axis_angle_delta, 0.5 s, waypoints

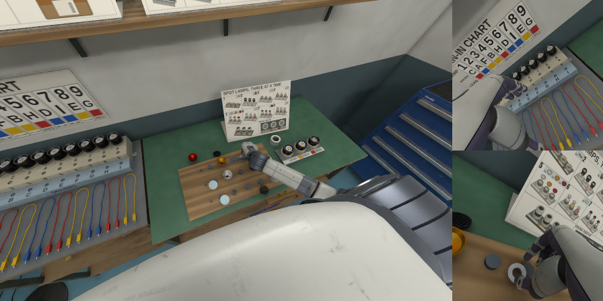R 506 -285 50, 22 0 -98, 93 -29 21, 14, tips 15 26 125, 15 67 126, 6 43 74, -10 40 66, -21 39 60. L 412 470 401, 0 0 -100, -100 0 0, 96, tips 15 12 123, 21 -106 124, 4 -106 125, -13 -107 122, -28 -104 102. Base. Head -22 55. Camera 116 -27 746, 53 -21 -82, -37 -93 0

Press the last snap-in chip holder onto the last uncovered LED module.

right position: 0.3 0.2 -1.9; rotation: -0.15 -0.80 -0.58 2.8; gripper: 1.4; thumb: 0.0 0.0 0.0; index: 0.0 0.0 0.0; middle: 0.0 0.0 0.0; ring: 0.0 0.0 -0.1
left position: 0.0 0.0 -0.1
base: 0.0 0.0 0.0
head: 0.1 0.0
